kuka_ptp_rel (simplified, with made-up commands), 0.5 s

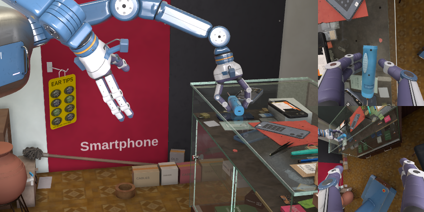R joints 146 6 77 40 -61 46, 658 -127 220, 23 61 -76, 44 -76 -49, 126, tips 0 -75 145, 12 74 147, -12 74 147. L joints 114 24 43 1 -52 6, 736 451 23, 32 -4 -95, -83 -50 -25, 37, tips 0 26 144, 12 -28 147, -12 -28 147. Torso joints 626. Camera 1240 -1081 560, -43 84 -32, 89 46 1

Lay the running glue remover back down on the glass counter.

R: PTP_REL {A1 0.19, A2 0.07, A3 0.23, A4 -0.02, A5 0.06, A6 -0.07}
L: PTP_REL {A1 3.78, A2 0.52, A3 2.82, A4 -2.04, A5 -0.74, A6 0.89}
L: GRIP(87.1)
L: SET_thumb({thumb_x 0.0, thumb_y 28.1, thumb_z -1.2})
L: SET_index({index_x 0.0, index_y -12.8, index_z 0.0})
L: SET_middle({middle_x 0.0, middle_y -12.8, middle_z 0.1})
